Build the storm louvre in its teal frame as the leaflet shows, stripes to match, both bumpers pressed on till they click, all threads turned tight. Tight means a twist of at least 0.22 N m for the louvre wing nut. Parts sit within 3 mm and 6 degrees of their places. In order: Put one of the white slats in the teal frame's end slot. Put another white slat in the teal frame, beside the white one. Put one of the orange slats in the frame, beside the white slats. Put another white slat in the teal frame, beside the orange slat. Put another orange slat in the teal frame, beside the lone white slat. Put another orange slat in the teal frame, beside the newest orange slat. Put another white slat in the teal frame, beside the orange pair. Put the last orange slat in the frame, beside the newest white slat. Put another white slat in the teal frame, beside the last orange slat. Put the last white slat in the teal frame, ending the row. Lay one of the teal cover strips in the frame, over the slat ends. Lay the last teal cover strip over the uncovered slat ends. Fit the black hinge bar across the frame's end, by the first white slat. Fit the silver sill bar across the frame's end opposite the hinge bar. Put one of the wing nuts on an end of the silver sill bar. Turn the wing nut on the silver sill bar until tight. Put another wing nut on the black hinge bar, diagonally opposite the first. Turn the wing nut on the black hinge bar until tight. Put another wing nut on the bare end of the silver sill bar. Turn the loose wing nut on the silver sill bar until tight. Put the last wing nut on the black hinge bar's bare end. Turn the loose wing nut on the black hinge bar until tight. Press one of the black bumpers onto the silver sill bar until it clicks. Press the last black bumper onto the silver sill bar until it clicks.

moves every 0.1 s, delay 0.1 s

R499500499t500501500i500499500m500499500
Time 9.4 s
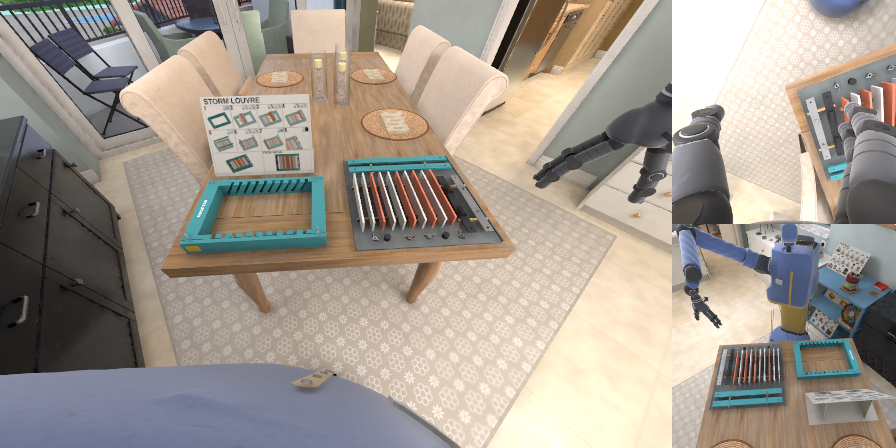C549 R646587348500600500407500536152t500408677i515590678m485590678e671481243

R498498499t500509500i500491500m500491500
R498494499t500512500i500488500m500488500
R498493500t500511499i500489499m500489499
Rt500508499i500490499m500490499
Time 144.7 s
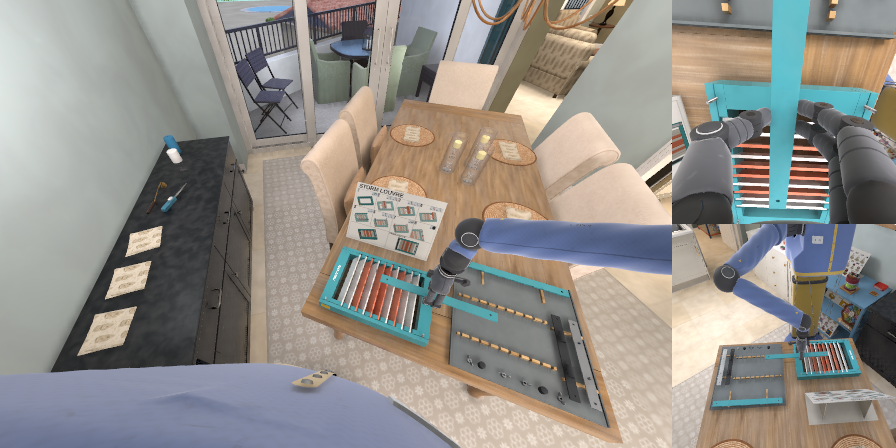C549 R590717339501600500463500407028t500473676i515524678m485524678e669575290

R447500490499500500500e475509529
R448500490e472509530
R447500490e471510529
R448500490e470510528
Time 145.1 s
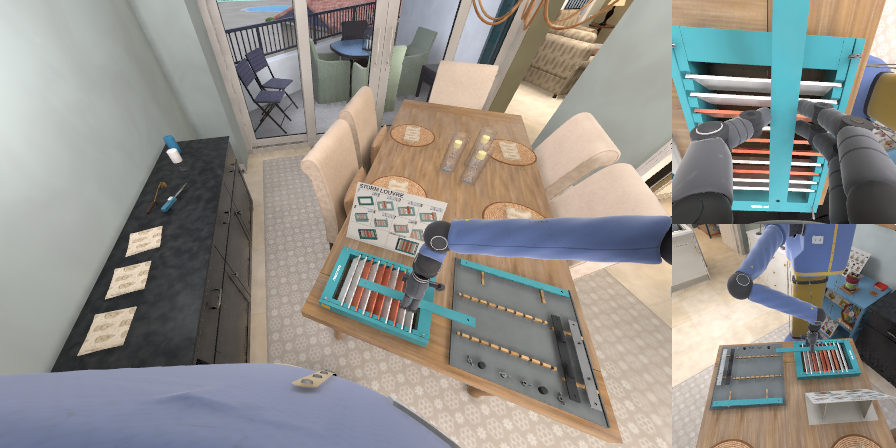C549 R568717335501600499463500407028t500473676i515524678m485524678e658580303

R447501490e467510529
R447501489e465511528
R448500490e463510527
R453501491
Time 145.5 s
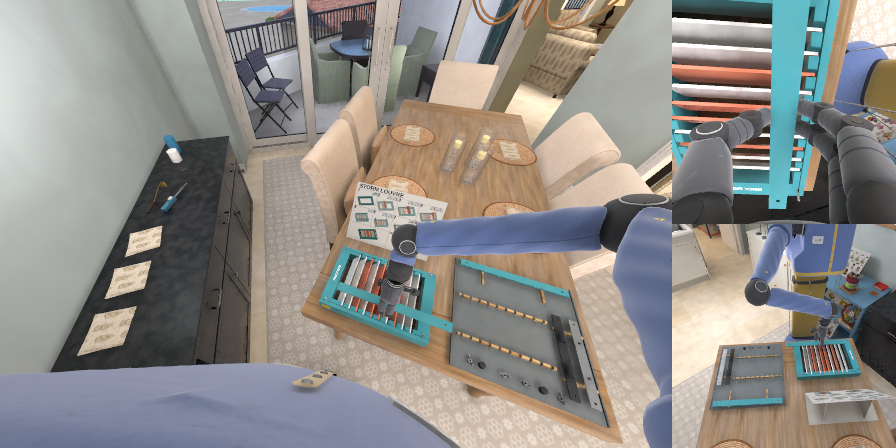C549 R546717331501600499463500407028t500473676i515524678m485524678e643585316

R460504492
R474510495
R487514498
R496510499
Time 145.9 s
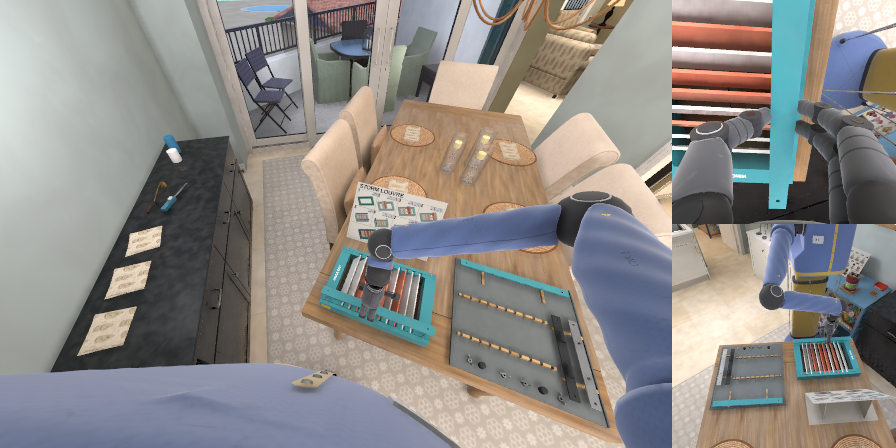C549 R533720329501600499463500407028t500473676i515524678m485524678e631591324

R499504499
hold
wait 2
Ri500483494
hold
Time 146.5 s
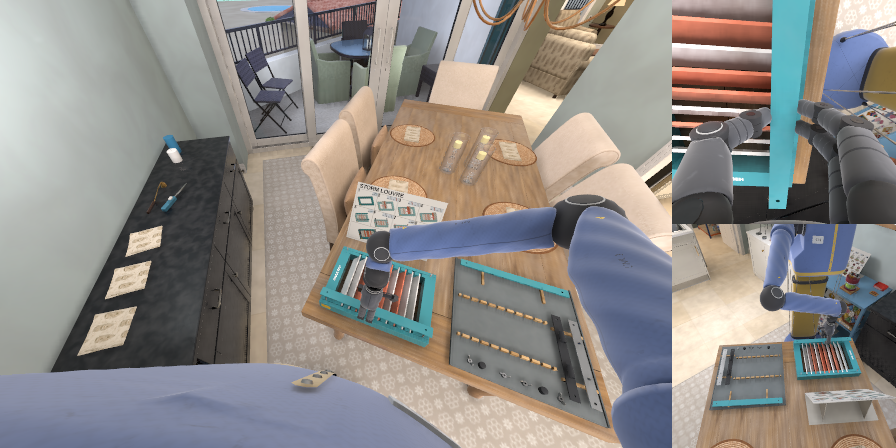C549 R532721329501600499463499407028t500473676i515524678m485524678e629593324

hold
R497500495500499500500
R496500491
R496502491500499499500
R497504494
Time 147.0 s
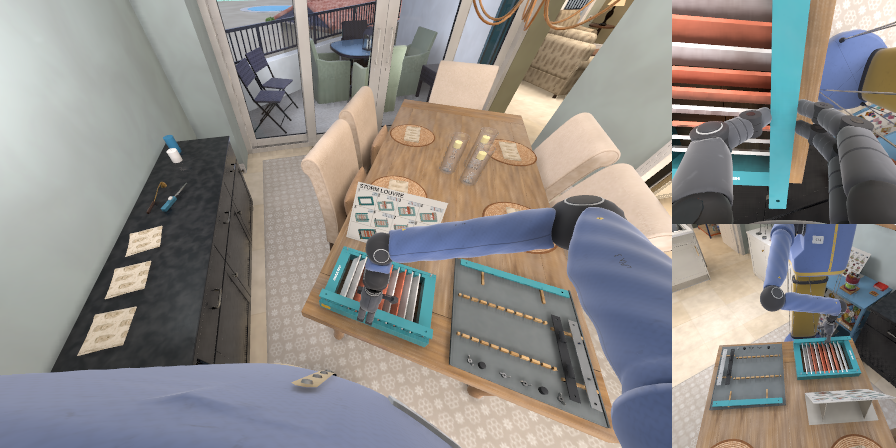C549 R531721326501600499464499407028t500473676i515524678m485524678e629593324

R498504496500500499500
R499504498499500499500
R498503500
R497503500500500499500
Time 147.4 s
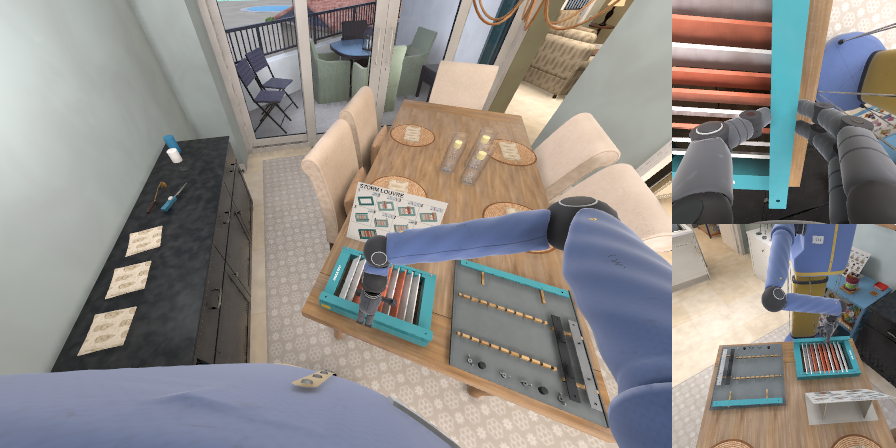C549 R531723325502600498464499407028t500473676i515524678m485524678e628595325

R498502500
R499502499500500499500
R500501499
hold
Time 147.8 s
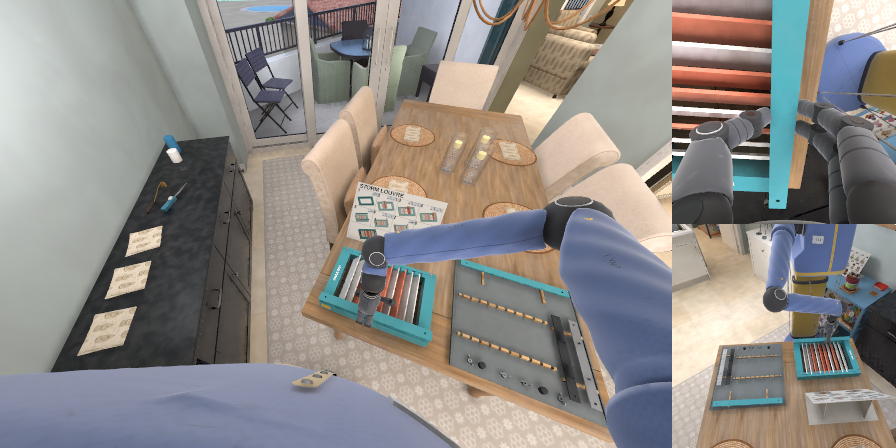C549 R531724325503600498464500407028t500473676i515524678m485524678e627595325

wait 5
R500500499
hold
R500501500
R500501501
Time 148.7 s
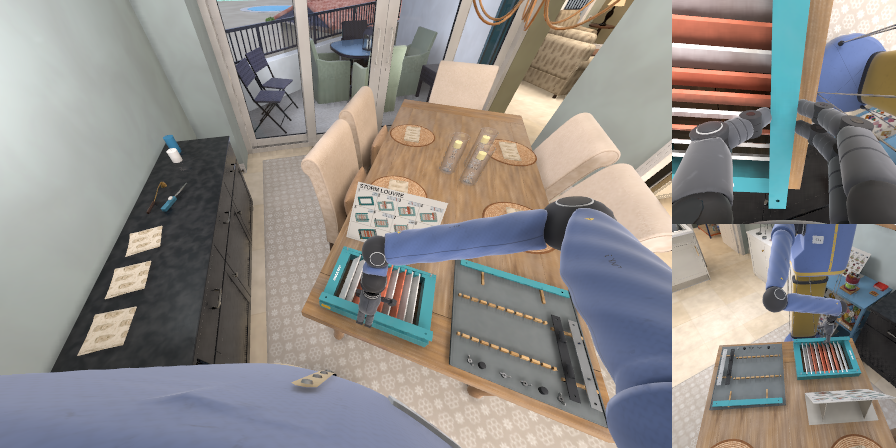C549 R531723325503600498464500407028t500473676i515524678m485524678e627595325

R499500501
R498500501
R497501500
hold
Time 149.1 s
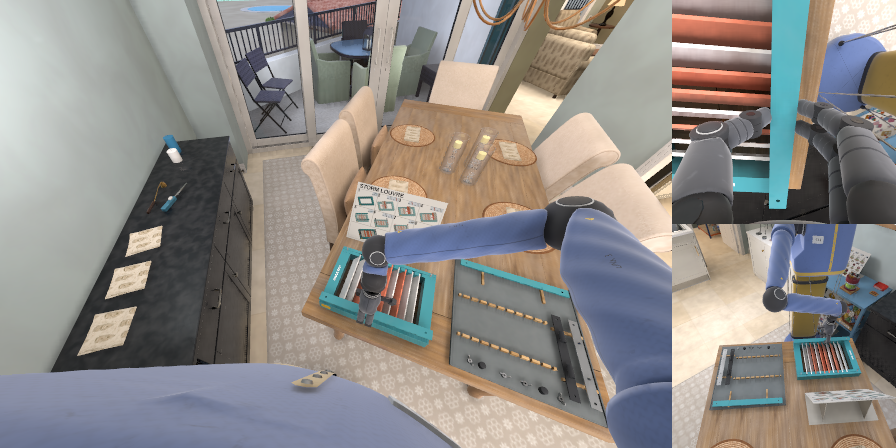C549 R531723326503600498464500407028t500473676i515524678m485524678e627595325

R497500499
R497500498
hold
R498500498
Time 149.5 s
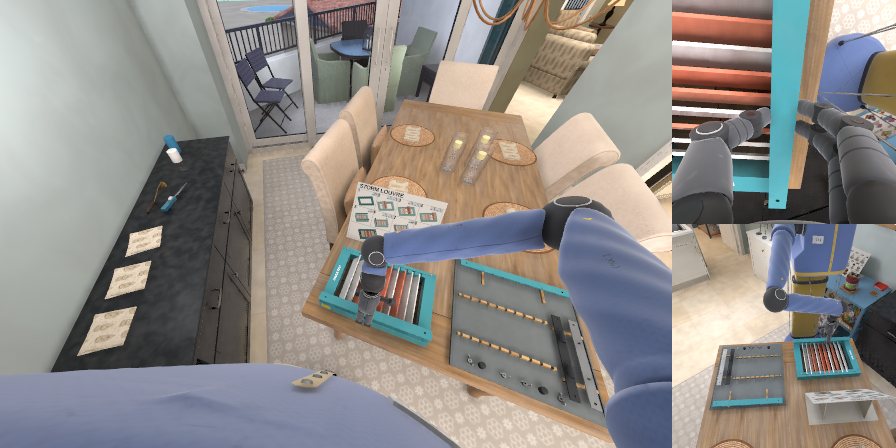C549 R531724326503600498464500407028t500473676i515524678m485524678e626595325

R499500498
hold
R500501498
R501501499
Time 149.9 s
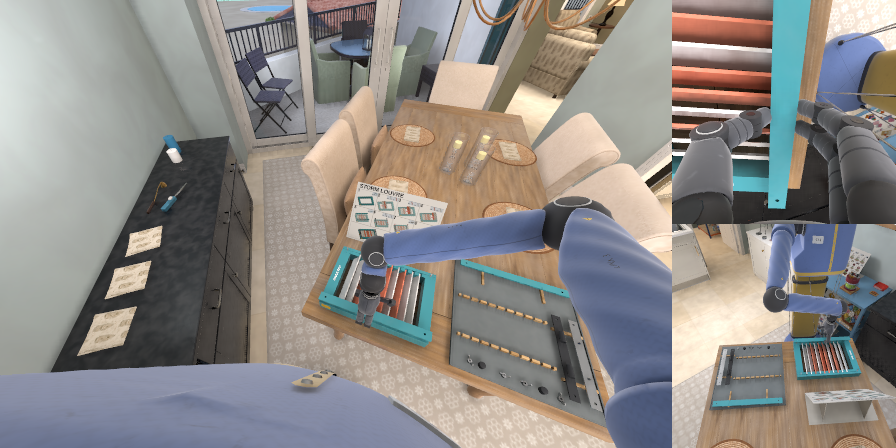C549 R530723325503600498464500407028t500473676i515524678m485524678e626595325

hold
R501500501
R499501501
R498502500
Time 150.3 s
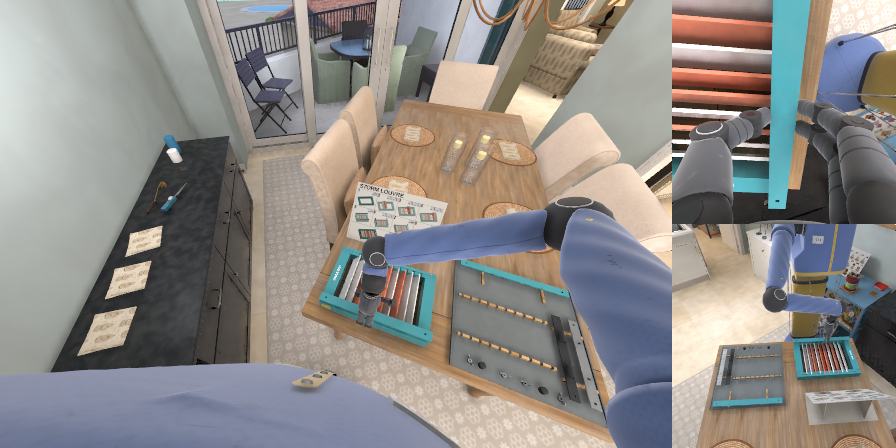C549 R531724325503600498464500407028t500473676i515524678m485524678e627595325

R498501499500500499500
R498500500
hold
hold
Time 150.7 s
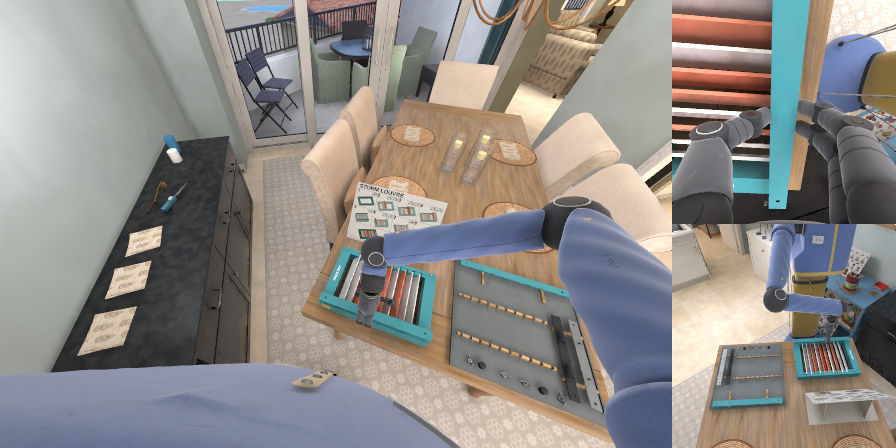C549 R531724325504600498464500407028t500473676i515524678m485524678e626596326

R499501499
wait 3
R499501499500500501500e504495499
hold
R500502500501499502500
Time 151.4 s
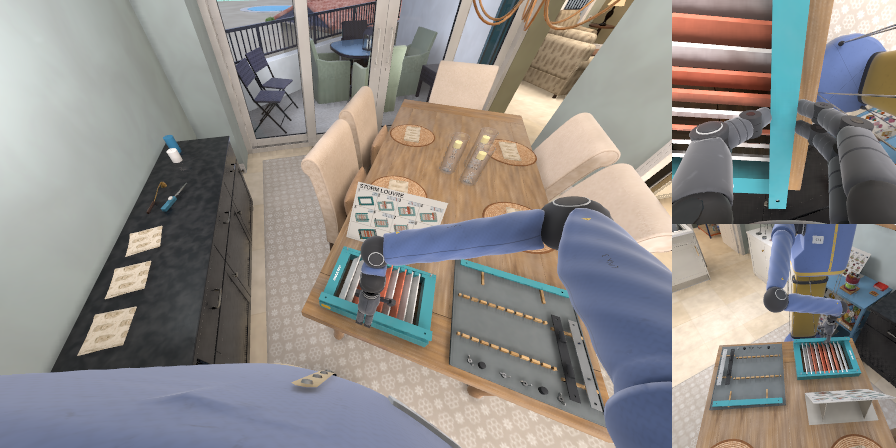C549 R531724325503600498464500407028t500473676i515524678m485524678e626595325

R500503501
R500502500
R499501499500501500500
R498501498
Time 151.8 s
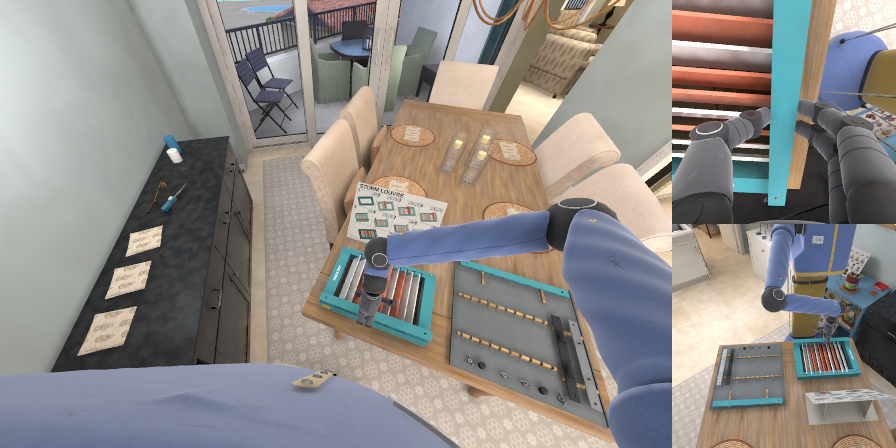C549 R531725326501600499464500407028t500473676i515524678m485524678e628595324

R497502498
R497502500
hold
R499502500501499501500
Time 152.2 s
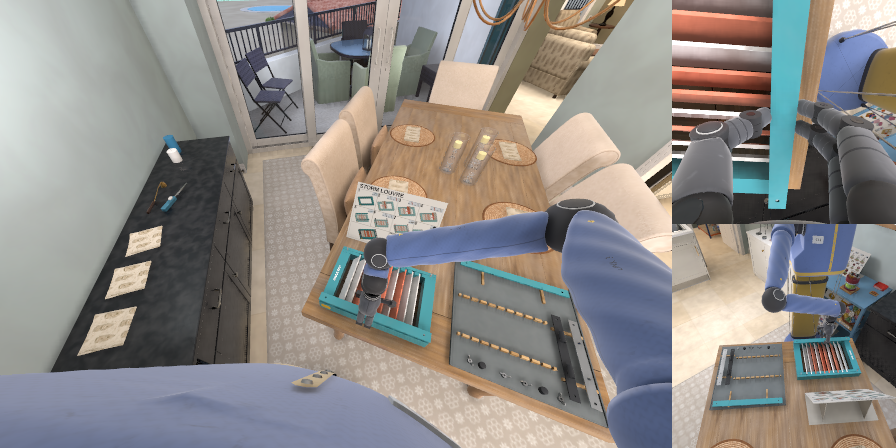C549 R531725325501600499464499407028t500473676i515524678m485524678e628596324

R500503499
R500503499500500500500
hold
hold
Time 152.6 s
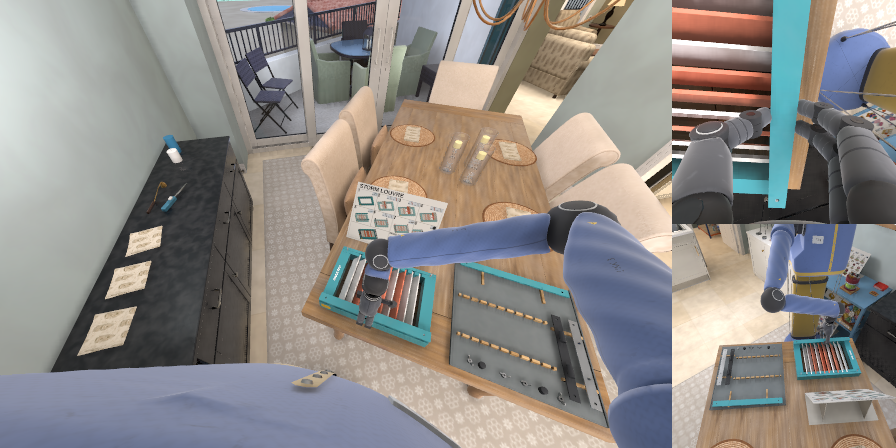C549 R531726325501600499464500407028t500473676i515524678m485524678e628597324

hold
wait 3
R499504500
R499507500
R498508499
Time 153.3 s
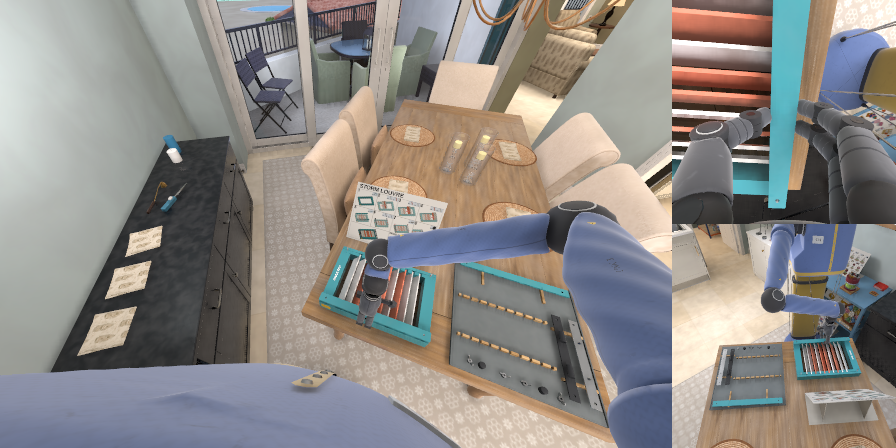C549 R531727325501600499464500407028t500473676i515524678m485524678e628597323

R498506499
R499505500
R499503500500500499500t500516495i500487496m500488497
Rt500505499i500495499m500496499
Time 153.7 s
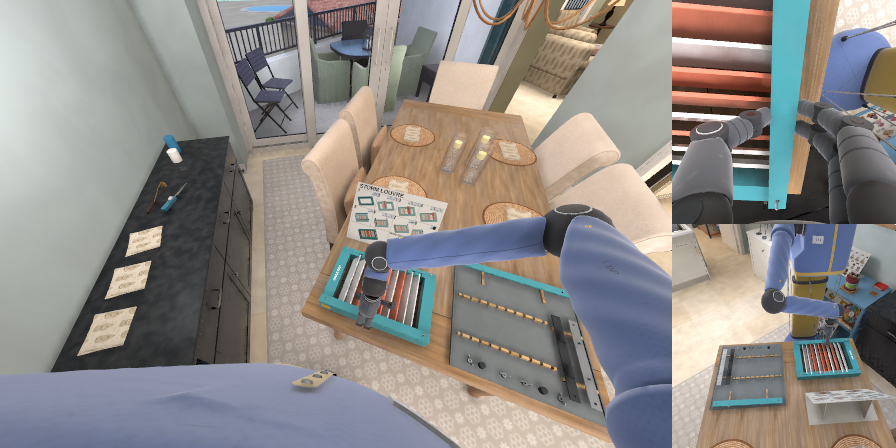C549 R531729325501600499464500407028t500473676i515524678m485524678e628599323

R499501500t500499500i500501500m500501500
Rt500498500i500502500m500502500
Rt500497500i500503500m500503500
Ri500503500m500503500
hold
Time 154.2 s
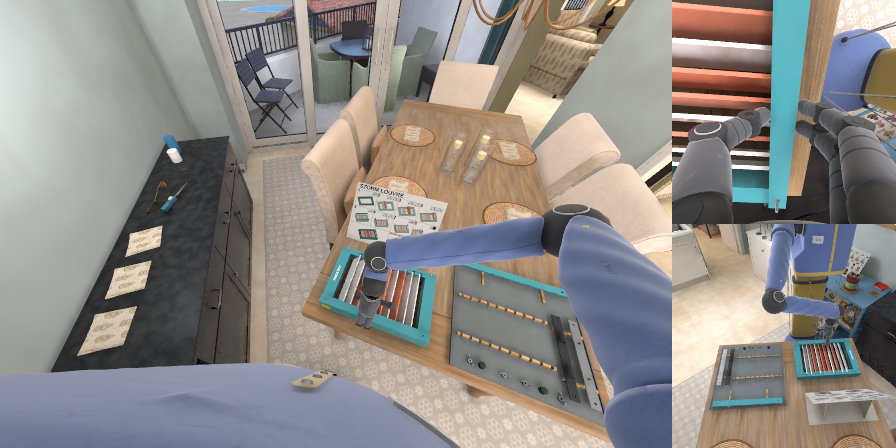C549 R531730325501600499464500407035t500470676i515527678m485527678e627599323

Ri500503500m500503500
Rt500499500
hold
R499499499t500499500
R500490500
R502479501
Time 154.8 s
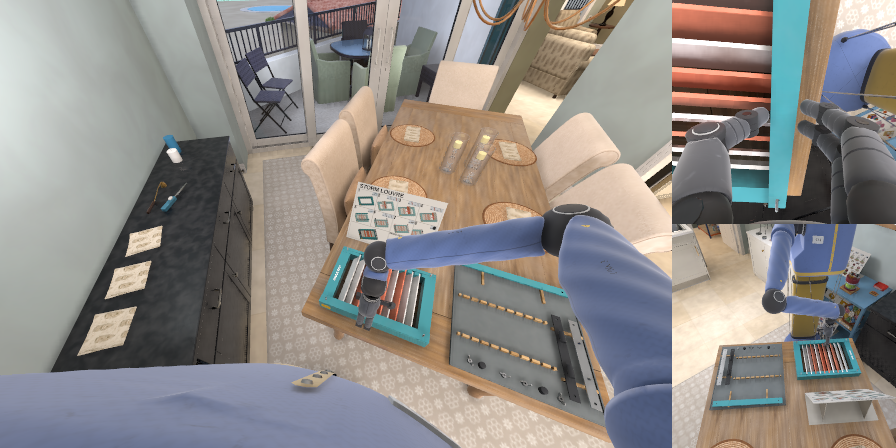C549 R531729325502600499464500407040t500468676i515530678m485530678e627599323

R511472503
R522472505
R535481510e535474484
R544492513e541478477
